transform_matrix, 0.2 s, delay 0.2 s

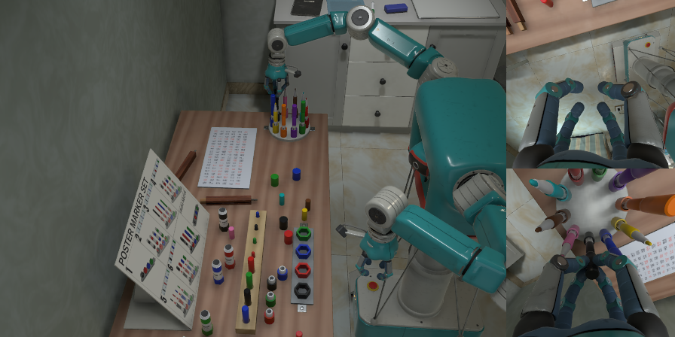R 581 -436 143, 2 3 -100, 96 30 2, 10, tips 0 -11 122, 13 0 122, 0 12 122, -10 0 122. L 298 421 238, 0 1 -100, 52 -85 -1, 31, tips 0 22 123, 22 0 123, 0 -22 123, -22 0 123. Base. Camera 481 1178 1259, 9 -73 -68, -100 -9 -4
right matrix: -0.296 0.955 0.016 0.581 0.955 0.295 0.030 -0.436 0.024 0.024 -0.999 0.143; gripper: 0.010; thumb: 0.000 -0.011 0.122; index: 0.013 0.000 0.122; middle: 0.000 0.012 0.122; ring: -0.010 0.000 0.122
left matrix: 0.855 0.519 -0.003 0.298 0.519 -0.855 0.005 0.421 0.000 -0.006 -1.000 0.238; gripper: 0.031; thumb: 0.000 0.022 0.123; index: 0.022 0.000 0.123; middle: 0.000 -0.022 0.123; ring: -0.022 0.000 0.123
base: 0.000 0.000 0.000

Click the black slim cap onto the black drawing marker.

right matrix: -0.296 0.955 0.003 0.580 0.955 0.296 0.029 -0.438 0.026 0.012 -1.000 0.132; gripper: 0.000; thumb: 0.000 0.004 0.113; index: -0.010 0.000 0.108; middle: 0.000 -0.011 0.108; ring: 0.011 0.000 0.108
left matrix: 0.855 0.519 -0.005 0.299 0.519 -0.855 0.006 0.420 -0.001 -0.008 -1.000 0.238; thumb: 0.000 0.023 0.123; index: 0.023 0.000 0.123; middle: 0.000 -0.022 0.122
